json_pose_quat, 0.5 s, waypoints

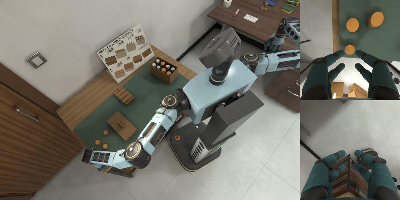R 188 -646 170, 0 0 -100, -95 32 0, 20, tips 19 -18 131, 19 18 131, -19 18 131, -19 -18 131. L 84 713 69, 0 -1 -100, 38 -92 1, 25, tips 19 20 131, 19 -21 131, -19 -21 131, -19 21 131. Base. Camera -236 411 1148, 46 -12 -88, -46 -88 -12
{"right": {"position": [0.188, -0.646, 0.170], "rotation": [0.002, 0.585, -0.811, 0.000], "gripper": 0.020, "thumb": [0.019, -0.018, 0.131], "index": [0.019, 0.018, 0.131], "middle": [-0.019, 0.018, 0.131], "ring": [-0.019, -0.018, 0.131]}, "left": {"position": [0.084, 0.713, 0.069], "rotation": [0.004, 0.981, 0.196, 0.000], "gripper": 0.025, "thumb": [0.019, 0.020, 0.131], "index": [0.019, -0.021, 0.131], "middle": [-0.019, -0.021, 0.131], "ring": [-0.019, 0.021, 0.131]}, "base": [0.000, 0.000, 0.000]}

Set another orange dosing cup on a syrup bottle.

{"right": {"rotation": [0.006, 0.585, -0.811, -0.001]}, "left": {"position": [0.095, 0.716, 0.051], "rotation": [0.001, 0.981, 0.196, -0.008], "ring": [-0.019, 0.020, 0.131]}}
